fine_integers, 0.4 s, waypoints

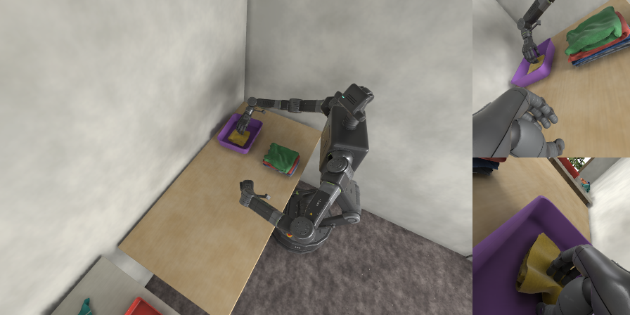R 574 -286 37, 15 11 -98, 20 97 14, 42, tips 15 18 124, 21 76 125, 4 75 125, -13 75 122, -27 77 110. L 420 251 122, 4 -17 -99, -21 96 -17, 24, tips 15 -27 125, 21 -66 125, 4 -67 125, -13 -67 121, -27 -69 109. Base. Camera 325 950 1383, 14 -58 -80, -97 -24 0
57399,-28617,3666,3185,29822,1941,4229,1511,1822,12445,2102,7623,12521,371,7478,12502,-1251,7500,12200,-2748,7680,10968,42028,25098,12241,-3279,30914,-2661,2418,1523,-2729,12466,2083,-6628,12538,406,-6667,12526,-1264,-6659,12112,-2738,-6889,10876,0,0,0

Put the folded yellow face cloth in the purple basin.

57419,-28609,3627,3175,29847,1827,4375,1522,1741,12422,2098,7681,12516,371,7698,12515,-1250,7696,12205,-2715,7791,10951,42038,25108,12241,-3282,30913,-2658,2437,1523,-2676,12476,2109,-6607,12502,384,-6699,12545,-1267,-6663,12109,-2730,-6895,10873,1,22,1
